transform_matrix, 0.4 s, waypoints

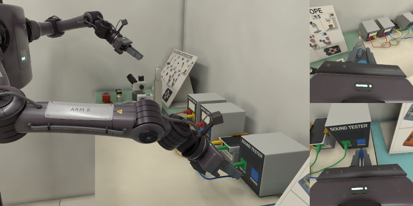R 708 -479 67, 80 -1 -60, -1 -100 0, 12. L 576 202 278, 74 -34 -57, -42 -91 0, 28. Base. Camera 383 -1010 433, 21 93 -30, 98 -21 0
right matrix: 0.599 -0.010 0.801 0.708 -0.007 -1.000 -0.007 -0.479 0.801 -0.002 -0.599 0.067; gripper: 0.012
left matrix: 0.519 -0.419 0.745 0.576 -0.239 -0.908 -0.344 0.202 0.820 0.000 -0.572 0.278; gripper: 0.028
base: 0.000 0.000 0.000

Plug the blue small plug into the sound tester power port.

right matrix: 0.597 -0.007 0.802 0.724 -0.002 -1.000 -0.007 -0.484 0.802 0.003 -0.597 0.063; gripper: 0.000
left matrix: 0.519 -0.419 0.745 0.575 -0.238 -0.908 -0.345 0.202 0.821 0.002 -0.571 0.278
